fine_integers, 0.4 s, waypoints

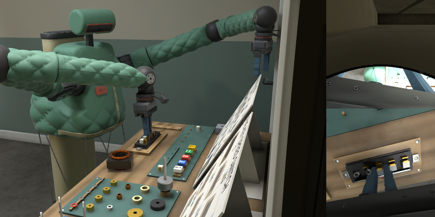R 570 -248 41, 7 -5 -100, 22 -97 6, 14. L 881 125 247, 0 0 -100, 0 -100 0, 110. Camera 1260 -1221 491, -51 81 -29, 85 53 -1
57049,-24793,4150,30663,3513,1067,1430,88072,12452,24655,-31386,-11,21,11000

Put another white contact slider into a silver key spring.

57017,-24796,3622,31174,3581,2,929,88120,12455,24609,-31380,-21,16,11000
